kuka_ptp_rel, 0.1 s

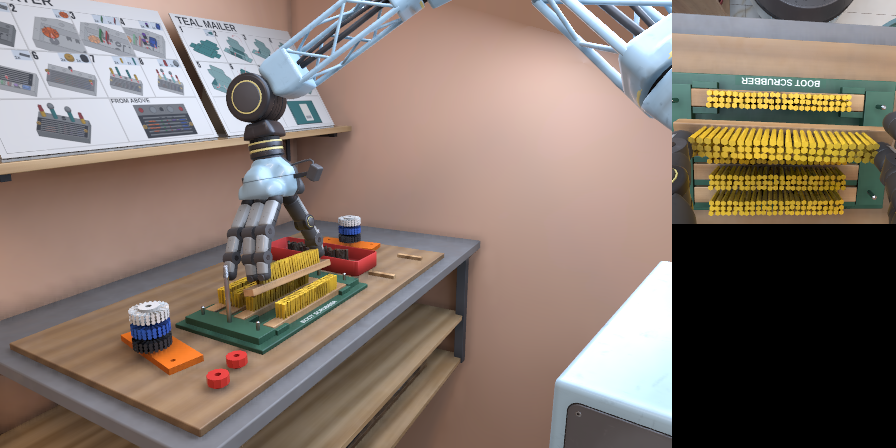R joints 32 47 48 94 -33 68 -73, 711 2 108, -22 1 -98, -16 99 5, 152, tips 0 -91 176, 30 94 175, 0 88 176, -30 108 169. Torso joints 495. Camera 67 575 376, 66 -72 -24, -74 -67 -2

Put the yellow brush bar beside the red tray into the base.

PTP_REL {A1 0.30, A2 0.50, A3 0.33, A4 0.61, A5 -1.27, A6 -0.78, A7 0.40}
GRIP(141.4)
